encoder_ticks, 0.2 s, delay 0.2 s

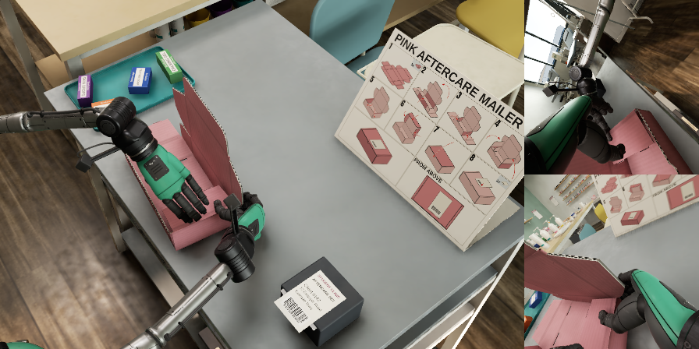R joints 64 30 -49 53 102 -45 27, 705 -124 889, -3 90 -43, 97 -9 -24, 38, tips 20 24 124, 21 83 125, 4 71 125, -13 79 122, -27 74 109. L joints 79 7 -59 66 71 -69 -52, 608 -94 944, 35 2 -94, 6 100 5, 68, tips 15 -12 124, 21 -93 125, 4 -97 125, -12 -98 121, -28 -94 107. Torso joints 227. Base. Camera 324 -758 1895, 38 51 -78, 80 -60 0
2778,2388,1490,2654,3207,1538,2357,38,20,24,124,21,83,125,4,71,125,-13,79,122,-27,74,109,2941,2123,1380,2800,2855,1265,1459,68,15,-12,124,21,-93,125,4,-97,125,-12,-98,121,-28,-94,107,227,0,0,2048

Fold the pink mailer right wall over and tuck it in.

2775,2388,1490,2652,3207,1539,2352,38,16,23,124,21,83,125,4,70,125,-13,79,122,-27,73,109,2917,2062,1335,2712,2799,1314,1444,61,16,-13,124,21,-86,125,4,-90,125,-12,-91,121,-28,-89,108,227,0,0,2048
